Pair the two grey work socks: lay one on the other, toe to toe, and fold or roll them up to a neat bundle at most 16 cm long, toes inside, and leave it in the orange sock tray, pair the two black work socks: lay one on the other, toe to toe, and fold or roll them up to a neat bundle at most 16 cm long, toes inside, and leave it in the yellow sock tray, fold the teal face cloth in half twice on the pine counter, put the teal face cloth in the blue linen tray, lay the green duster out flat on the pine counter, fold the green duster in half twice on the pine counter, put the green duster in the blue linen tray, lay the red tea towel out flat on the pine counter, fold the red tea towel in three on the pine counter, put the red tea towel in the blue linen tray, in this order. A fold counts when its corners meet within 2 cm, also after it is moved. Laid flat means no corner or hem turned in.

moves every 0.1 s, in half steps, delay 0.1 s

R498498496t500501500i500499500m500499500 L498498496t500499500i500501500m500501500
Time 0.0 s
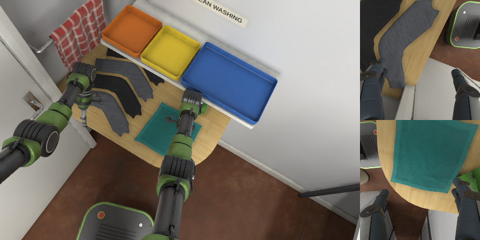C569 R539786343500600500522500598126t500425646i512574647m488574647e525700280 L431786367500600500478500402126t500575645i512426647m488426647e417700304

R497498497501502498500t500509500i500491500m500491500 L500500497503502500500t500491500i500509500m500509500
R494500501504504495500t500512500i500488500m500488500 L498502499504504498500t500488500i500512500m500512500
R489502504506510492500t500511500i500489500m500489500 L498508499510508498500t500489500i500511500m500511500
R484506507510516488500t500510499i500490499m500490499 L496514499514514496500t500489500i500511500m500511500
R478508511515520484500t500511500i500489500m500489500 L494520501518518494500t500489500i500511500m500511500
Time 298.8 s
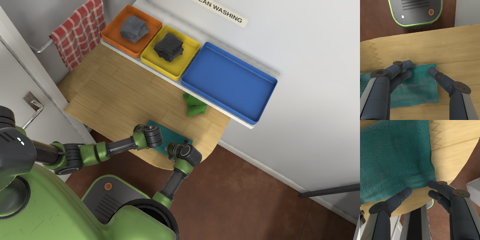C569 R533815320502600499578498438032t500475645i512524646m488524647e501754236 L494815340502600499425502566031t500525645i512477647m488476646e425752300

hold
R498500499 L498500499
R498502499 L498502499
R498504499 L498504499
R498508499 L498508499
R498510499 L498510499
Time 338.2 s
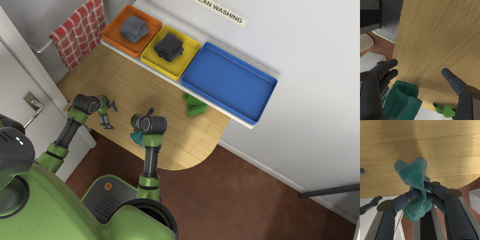C569 R494786344504600507587500451000t500493641i512510645m488509644e504754248 L455806365532593482515514598089t500554645i512447647m488447646e400753278

hold
hold
hold
hold
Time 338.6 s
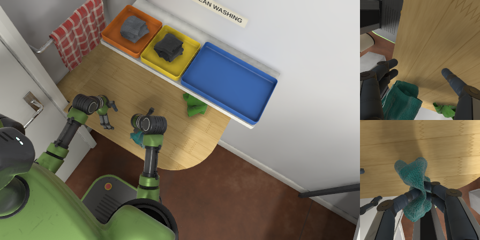C569 R494786344504600507587500451000t500493641i512510645m488509644e504754248 L455806365532593482515514598089t500554645i512447647m488447646e400753278

R500500500500502500500
hold
hold
R500498497
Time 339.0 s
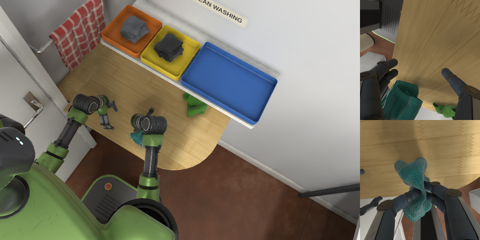C569 R494786344504600507587500450000t500493641i512510645m488509644e504754249 L455806365532593482515514598089t500554645i512447647m488447646e400753278

hold
hold
hold
hold
hold
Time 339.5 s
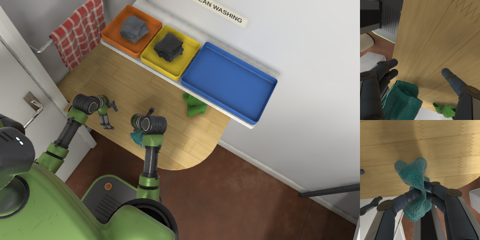C569 R494786344504600507587500450000t500493641i512510645m488509644e504754248 L455806365532593482515514598089t500554645i512447647m488447646e400753278

hold
R500500497 L499500494t500505500i500496500m500496500
R500502497500500503500 L498500490t500511500i500490500m500490500
R500506497502500507500 L495500483501502498500
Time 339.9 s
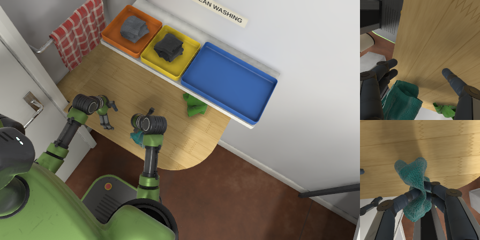C569 R494786344504600507587500450000t500493641i512510645m488509644e504754248 L455806365532593482515514598098t500558645i512443647m488443647e400753278

R501508496504500511500 L495498478t500506500
R502510494504500514500 L496498473501504498500
R504510495505498517500 L497498472
R505512494505498517500 L498498470503504500500
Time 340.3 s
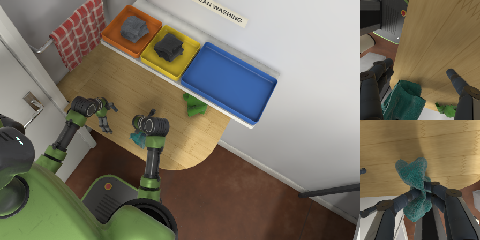C569 R494787344498600509587506451000t500493641i512510645m488509644e504754247 L454806362532593482516514598110t500564645i512438647m488438646e399752276

R505514494505500517500i500481491 L498500470503504500500
R508514491504500514500 L499498473503504500500
R509514489504500511500 L500498474502504501500
R514514489505500509500 L502498476502504501500
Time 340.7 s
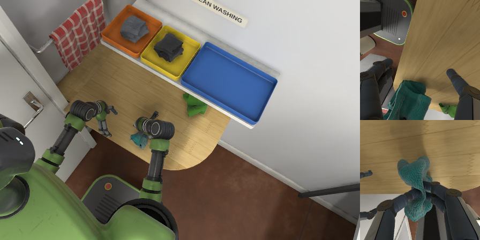C569 R495790343489599511586515451000t500493641i512510645m488509644e504754244 L454806357532593482519512597110t500564645i512438647m488438646e397751271

R517514485505500509500 L503500477503504503500
R522514482505500509500 L506500477503504503500
R524514481505500509500 L506500477503504503500
R526512480506500508500 L506498479503504500500
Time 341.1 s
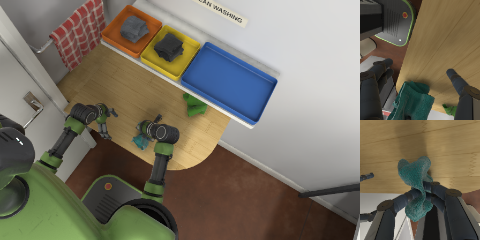C569 R497792341485598513585520452000t500493641i512510645m488509644e504754242 L455806354530594483520511597110t500564645i512438647m488438646e395750270

R525510482505500507500 L505498484503504500500
R521508484503500505500 L504498488
R516506487502500504500 L503498490502502501500
R510504490
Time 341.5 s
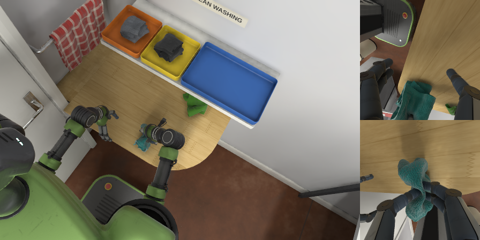C569 R501793339481597516584525452000t500492641i512510645m488509644e503754239 L456806352530594483522510597110t500564645i512438647m488438646e393750269

L501500496
hold
hold
hold
hold
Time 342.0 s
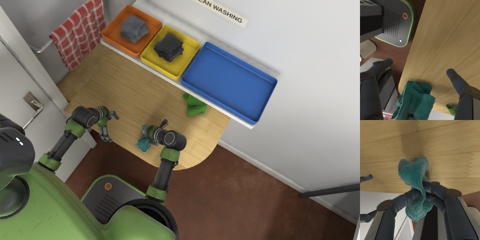C569 R502794338480597516584525452000t500492641i512510645m488509644e503754239 L456806351529594484522510597110t500564645i512438647m488438646e393750269

R497494500
R496488502
R493480505
R491474505
R487468507
